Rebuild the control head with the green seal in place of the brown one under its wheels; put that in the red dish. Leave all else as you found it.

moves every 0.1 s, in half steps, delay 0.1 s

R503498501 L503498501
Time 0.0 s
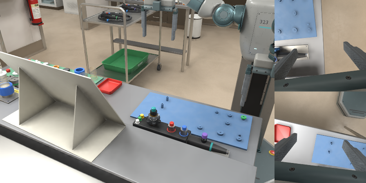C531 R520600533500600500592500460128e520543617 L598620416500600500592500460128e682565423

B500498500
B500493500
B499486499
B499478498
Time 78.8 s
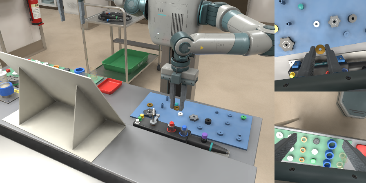C531 R406600602500600500589500455128e410543686 L535652457501600500588499453027e618586474

L503586503e505542502
L503558503e498526501
L503532501499500503513
hold
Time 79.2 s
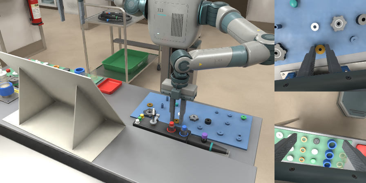C531 R406600602500600500589500455128e410543686 L535664457500600500588500453027e618592475

L503504501
hold
hold
hold
L503476501
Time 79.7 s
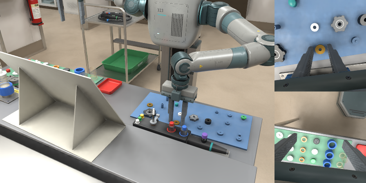C531 R406600602500600500589500455128e410543686 L535665457500600500588500453040e619593475

L503448501
L503412501
L500388500
L491374493e480434497
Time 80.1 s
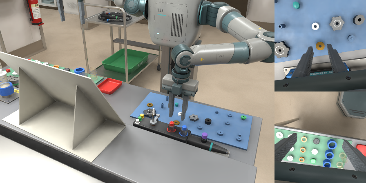C531 R406600602500600500589500455128e410543686 L535656457499600500588500453040e619589475

L476374483
L453388467
L432406451
L414432439
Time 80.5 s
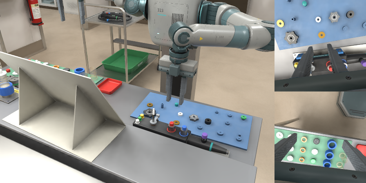C531 R406600602500600500589500455128e410543686 L530635453499600500588501453040e614579474

L405456431
L412494437
L429530448
L457570467e438530500
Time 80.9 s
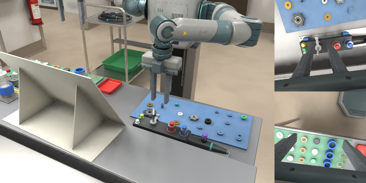C531 R405600602500600500589500455128e410543686 L512630441500600501588501453040e590575474

L483592483
L498592494
L502576499
L503556501
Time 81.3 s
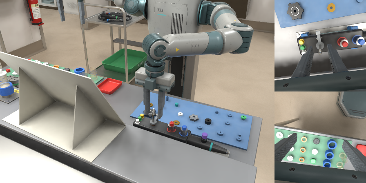C531 R406600602500600500589500455128e410543686 L510643439500600500588500453040e587580474

L503542501
L503524501
hold
hold
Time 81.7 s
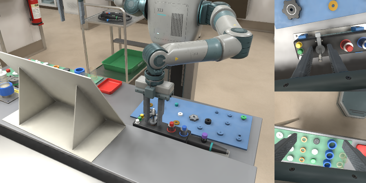C531 R406600602500600500589500455128e410543686 L510650439500600500588500453040e588585474

hold
hold
L503498501500500500460
hold
hold
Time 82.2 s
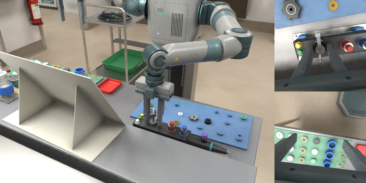C531 R406600602500600500589500455128e410543686 L510651439500600500588500453025e588585474

hold
L503488501
L503468501
L503446501
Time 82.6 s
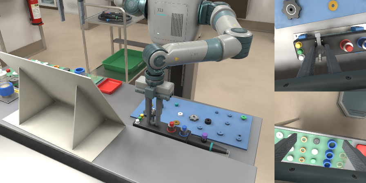C531 R406600602500600500589500455128e410543686 L510650439500600500588500453025e588585474

L503432501
L503424503e488456502
L503424503
L503424503
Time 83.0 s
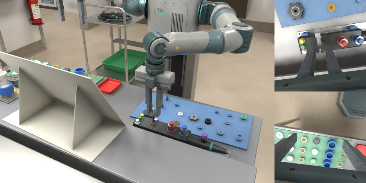C531 R406600602500600500589500455128e410543686 L510637439500600500588500453025e588578474

L504424505
L513440523
L531468552
L546504581e571506494
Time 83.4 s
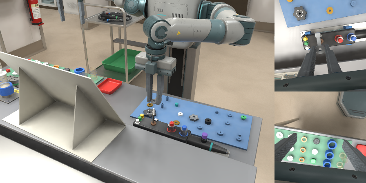C531 R406600602500600500589500455128e410543686 L511627441500600500588500453025e588573475

L558534600e583520494
L556564601e575536495
L549590588e561550496
L536612566504502499500e540560498
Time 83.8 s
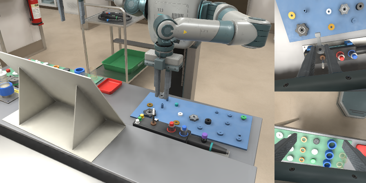C531 R406600602500600500589500455128e410543686 L520635458500600499588500453025e604577473

L522630541e523568498
L512628521
L506610510
L504586505
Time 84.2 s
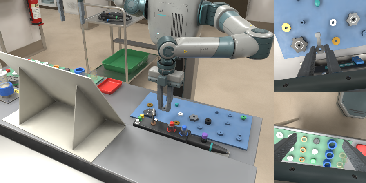C531 R406600602500600500589500455128e410543686 L523655463501600500588500452025e607586473

L503558503
L503534501498500501513
L503516501
hold
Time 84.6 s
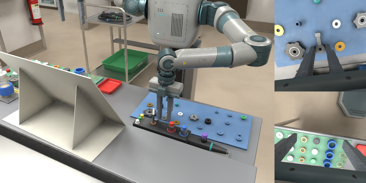C531 R406600602500600500589500455128e410543686 L523665464500600500588500452038e607593473

hold
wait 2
L503478501
L503452501
L502418499
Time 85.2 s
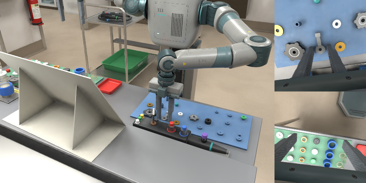C531 R406600602500600500589500455128e410543686 L523664463500600500588500452038e607592473

Re498498494 L502394499e497444499
L497380493e489432500
L493378481
L481388460
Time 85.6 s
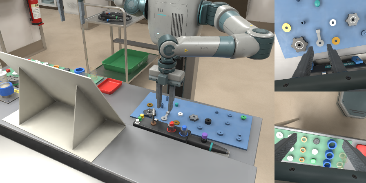C531 R406600602500600500589500455128e410544686 L522646463500600499588500452038e606581473

L470402439502500499496
L458424418
L451450405
L455488410498498501500
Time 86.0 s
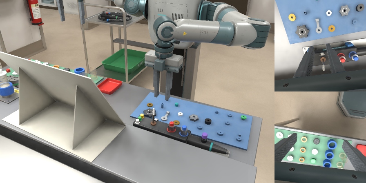C531 R406600602500600500589500455128e410543686 L516630451500600501588500452034e595574474

L462524423
L479562450e462528502
L491588476
L501596491
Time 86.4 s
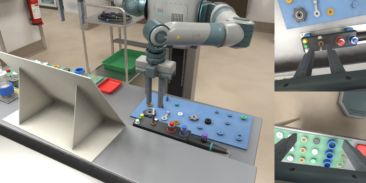C531 R405600602500600500589500455128e410543686 L510633440500600501588500453034e587576474

L502590499
L503568501
L503548501
L503526501
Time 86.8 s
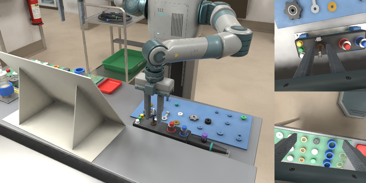C531 R406600602500600500589500455128e410543686 L510648439500600500588500453034e587584474

hold
hold
hold
hold
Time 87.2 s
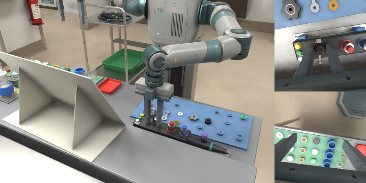C531 R406600602500600500589500455128e410543686 L510652439500600500588500453034e588586474

L503498501500500500466
hold
hold
hold
L503486501
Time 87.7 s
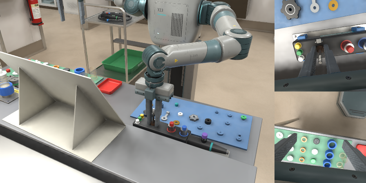C531 R406600602500600500589500455128e410543686 L510652439500600500588500453021e588586474

L503468501
L503446501
L503434501e497462503
L503426501
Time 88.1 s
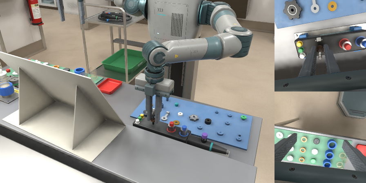C531 R406600602500600500589500455128e410543686 L510645439500600500588500453021e588582474

L503424501
L503426503
L503426503
L495434515
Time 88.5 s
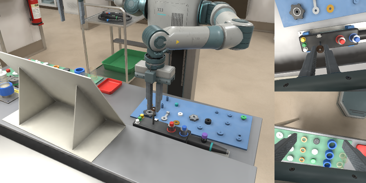C531 R406600602500600500589500455128e410543686 L510634439500600500588500453021e587577474

L484448536
L467472566
L451494591e476496505
L442512610e470504505
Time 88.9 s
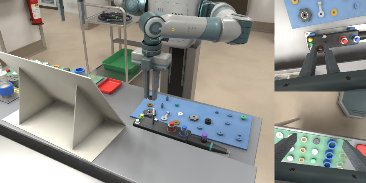C531 R406600602500600500589500455128e410543686 L506626446500600499588499453021e586572475

L438522618e466506507
L438524622
L438526622
L438524622
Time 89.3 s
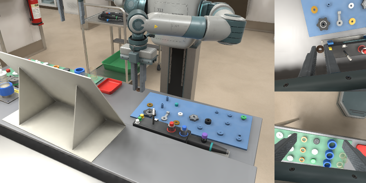C531 R406600602500600500589500455128e410543686 L495630466500600499588499453021e580572476

L437524621
L437522621e430512518
L438524622e425510522
L438524622e425508527
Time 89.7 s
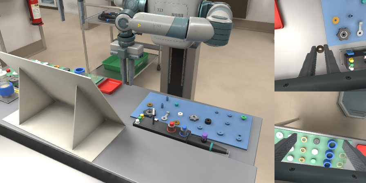C531 R406600602500600500589500455128e410543686 L484634487501600499588499453021e569575478

L438524622e418508531
L437524621
L435522621
L437528621
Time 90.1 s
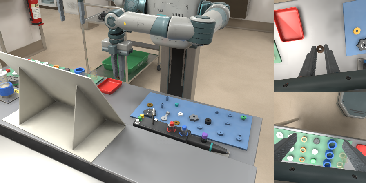C531 R406600602500600500589500455128e410543686 L471639510501600500588499453021e552576485

L439532620
L445548609
L453572591
L469584563
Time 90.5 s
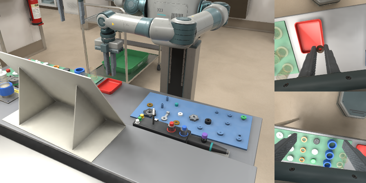C531 R406600602500600500589500455128e410543686 L461647529501600500588499453021e538581494

L484578536e475546518
L496556517e488530509
L500530506
hold
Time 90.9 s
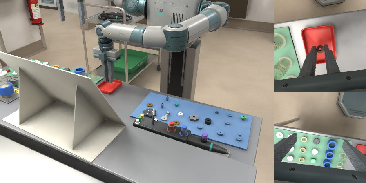C531 R406600602500600500589500455128e410543686 L458658534501600500588499453021e534587496

hold
hold
hold
L503516501
L503534501
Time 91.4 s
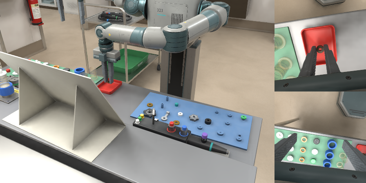C531 R406600602500600500589500455128e410543686 L458659534500600500588500453021e534588496

L503542501
L503534501501500502513
L503520501
hold
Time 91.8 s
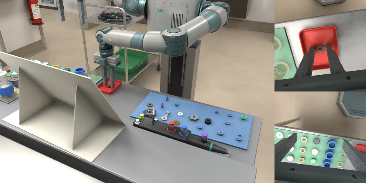C531 R406600602500600500589500455128e410543686 L458665534500600500588500453034e534591496

hold
hold
hold
L503474501
L506446500
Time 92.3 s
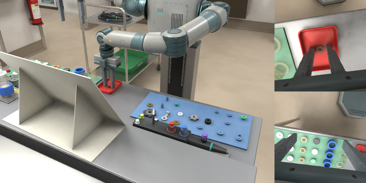C531 R406600602500600500589500455128e410543686 L458666534500600500588500453034e535592496

L524418491
L548410480
L582430462e566454455
L607460448
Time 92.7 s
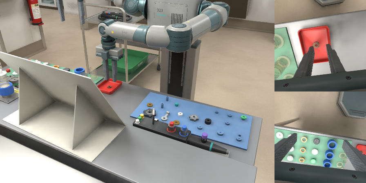C531 R406600602500600500589500455128e410543686 L465652531499600500588501453034e541584491

L625486441
L631496439
L632500441
L632500441
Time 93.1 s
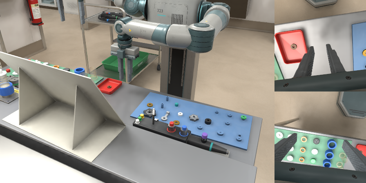C531 R406600602500600500589500455128e410543686 L483650522499600500588501453034e556583483

L632500441
L631500439e636496469
L631500439
L631500439
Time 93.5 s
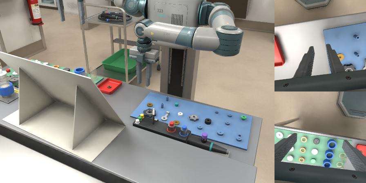C531 R406600602500600500589500455128e410544686 L508650510499600500588501453034e586583474

L632500441
L632500441
L630498442
L629498440499500498500
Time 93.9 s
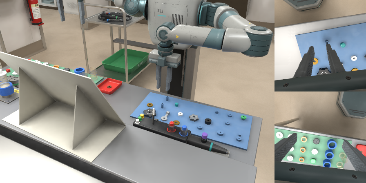C531 R406600602500600500589500455128e410544686 L527650500499600500588501453034e605583473

L629498440e639496528
L631500439
L631498439
L632500441
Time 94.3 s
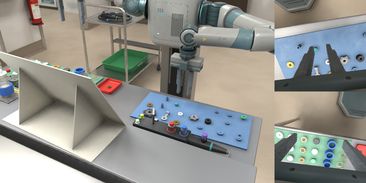C531 R406600602500600500589500455128e410544686 L549650489499600500588501453034e631583477

L630498442
L629498440
L629498440
L629498440e599500567
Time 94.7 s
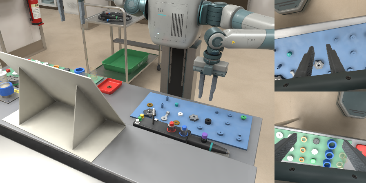C531 R406600602500600500589500455128e410544686 L571650479499600500588501453034e654585487

L630500442e590496568
L629502440
L623512442
L613524448
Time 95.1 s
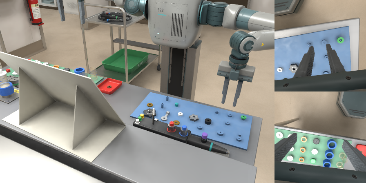C531 R406600602500600500589500455128e410543686 L593651468499600500588501453034e671585499

L583538464
L548544480
L519536493
hold
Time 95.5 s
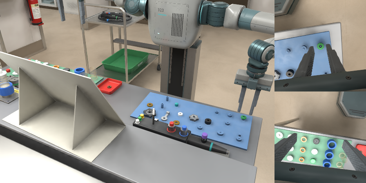C531 R406600602500600500589500455128e410543686 L607658462499600500588501453034e679587507

hold
hold
hold
hold
hold
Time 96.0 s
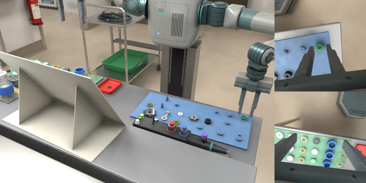C531 R406600602500600500589500455128e410543686 L607659462500600500588500453034e679587507

L499498503
hold
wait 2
L501508502
L499518503
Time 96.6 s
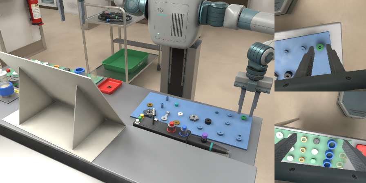C531 R406600602500600500589500455128e410543686 L606659462500600500588500453034e679587507

L499524503
L498522501
L501514502
hold
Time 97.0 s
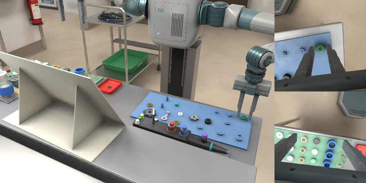C531 R406600602500600500589500455128e410543686 L606663462500600500588500453034e678588506

hold
L501498502500500500466
hold
hold
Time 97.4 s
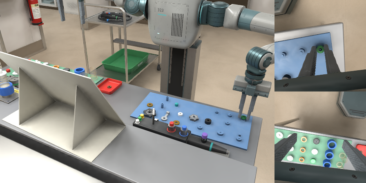C531 R406600602500600500589500455128e410543686 L606663462500600500588500453021e678588506

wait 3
L500476500
L497450499
L484418498
L466400494e470472473
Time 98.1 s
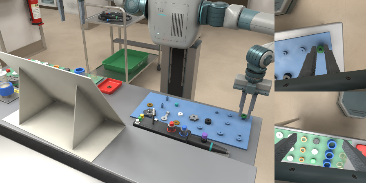C531 R406600602500600500589500455128e410543686 L606658461500600500588500453021e678587506

L435400486e447466450
L411416480
L390440476
L380458471
